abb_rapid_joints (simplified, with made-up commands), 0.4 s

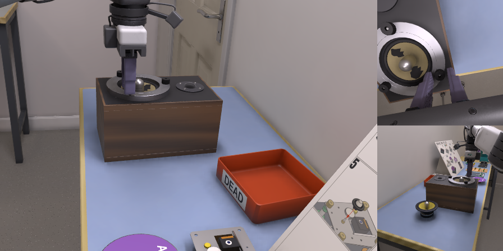R joints -31 101 75 115 73 99 107, 609 -204 158, 1 0 -100, -26 -97 0, 25. Torso joints 598. Base. Camera 323 -873 433, 49 75 -44, 86 -51 8
MoveAbsJ [-30.5,101.1,74.5,115.5,73.5,98.6,107.2], v10, fine, tool0;
g_MoveTo 25.3;
Set_torso [597.5];
Set_base [0.0,0.0,0.0];

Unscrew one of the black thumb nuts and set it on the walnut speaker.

MoveAbsJ [-30.9,101.9,74.9,115.4,72.9,97.8,113.8], v10, fine, tool0;
g_MoveTo 9.3;
